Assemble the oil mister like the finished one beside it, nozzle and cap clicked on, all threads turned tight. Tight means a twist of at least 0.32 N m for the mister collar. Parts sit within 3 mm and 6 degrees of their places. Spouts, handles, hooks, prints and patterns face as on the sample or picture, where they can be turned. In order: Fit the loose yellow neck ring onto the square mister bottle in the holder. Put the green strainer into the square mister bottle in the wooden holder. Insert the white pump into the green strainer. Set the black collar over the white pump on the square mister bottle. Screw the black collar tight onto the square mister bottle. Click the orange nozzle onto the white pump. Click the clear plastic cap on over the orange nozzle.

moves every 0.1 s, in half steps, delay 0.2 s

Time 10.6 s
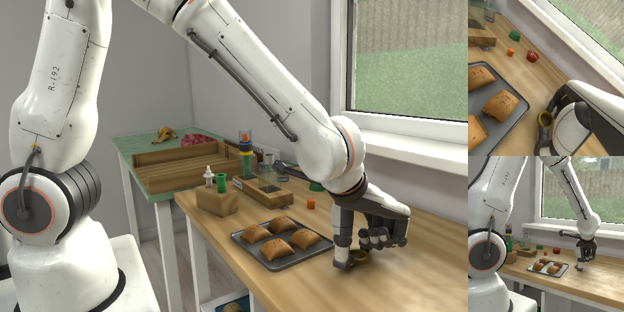C514 R556593395500600500576500565022t523536654i524596656m509562603r486557592l470556583e460458369

R496428509t500504499i500496499r500500496
R490410520500504500500t500503499i500497499m500500496r500501496l500501497
R483404534500508500500t500504499i500496499m500500496r499501496l500501497
R476410553500510500500t501505499m501500496r499501496l500501497
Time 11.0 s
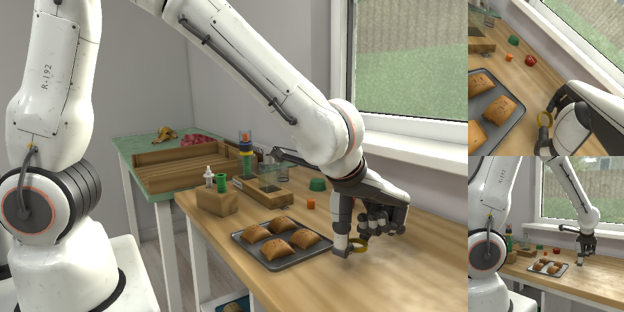C514 R555585395500600500576500565021t524536654i524596656m509561597r486557587l470557578e453456369

R469424569500514500500i501495499m500501496r499501497l500501497
R465440579502516501500t501506498r500502497
R465458579502516501500i501494498m500502498l500501498
R466472577501516503500t501507498r500502499
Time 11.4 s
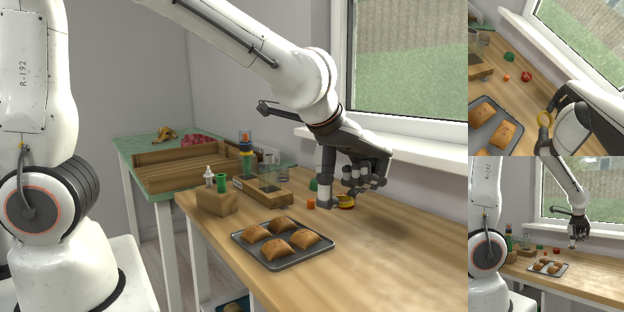C514 R551568404501600500580499559021t524536655i524596656m509561592r486558582l470558575e436452371

R466478575502516501500m500501499r499502499
R470478572502514501500
R467478573502514501500
R466478575502516501500
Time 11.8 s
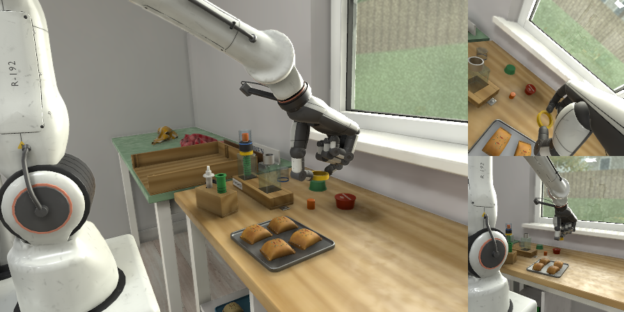C514 R544559421500600500587500549022t524537654i524596656m509563590r486560580l469559572e428452370

R464476580502516501500
R461476583502516501500
R458476591502518501500
R458474595502520501500
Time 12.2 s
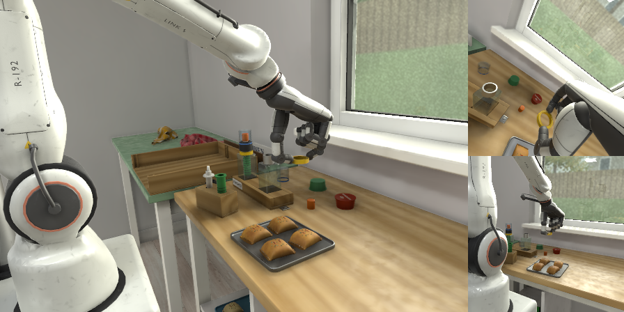C514 R536555438501600500592500538022t524537654i524596656m509564589r485561580l469559572e427452369

R457474597501520503500
R459484591501520503500
R465510579502518501500
R473530558502514501500
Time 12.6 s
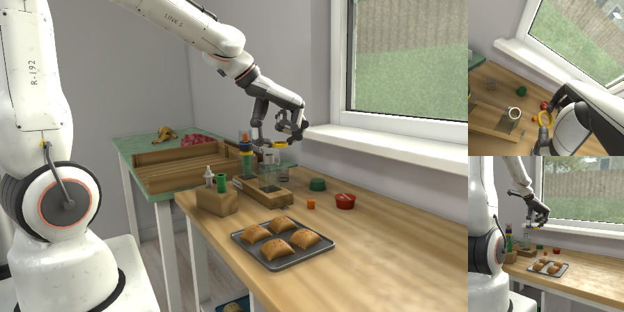C514 R526548460500600500597500523022t524537654i524596656m509564589r485561580l469559572e431452373

R483538536502510501500
R490532518
hold
R499502497500502500500t500505499
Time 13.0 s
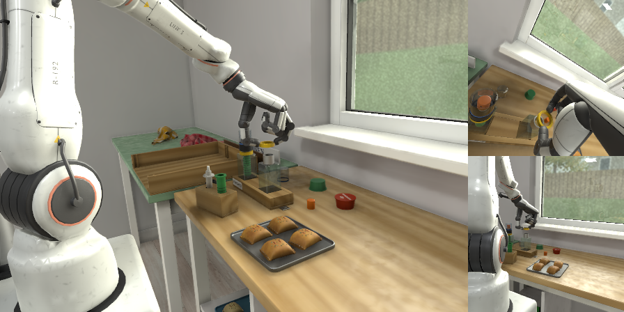C514 R520552474501600500599499511022t524537654i524596656m509564589r485561580l469559572e436453383

R500498496500502500500t500503500i501496499
Ri500497499m500500502r500500501l501499502
Rm500499504r500499503l501499503
Rt500503499m500499504r500499503l501499503
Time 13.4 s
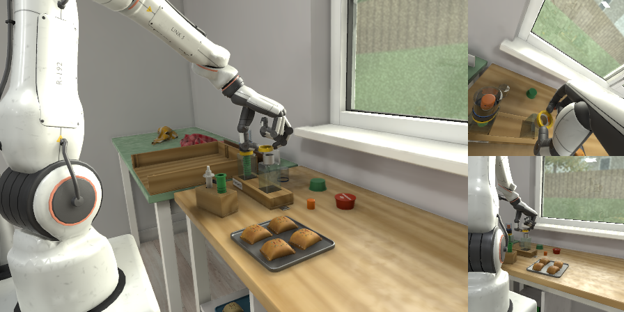C514 R519555475501600500600499509022t524536655i524596656m509564589r485561580l469559572e437454385

Rr500499502l501499502
hold
hold
hold
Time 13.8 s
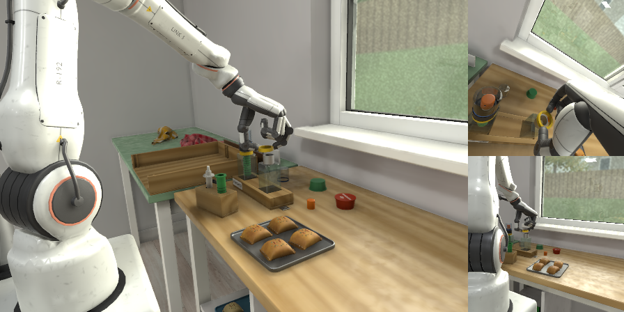C514 R519555475501600500600499510022t524536655i524596656m509563593r486560583l469558575e437454385

Rm500500501r500500501
R502498496
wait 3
R499500497
R502504496
R506506496
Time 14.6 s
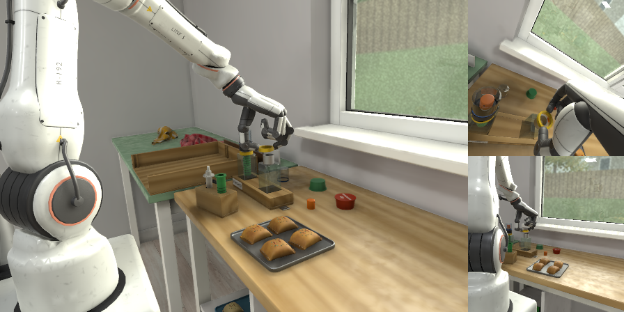C514 R520555475500600500600499510022t524536655i524596656m509563594r486559584l469558576e437454384

R507506494
R506508496
R503510497
R501510498
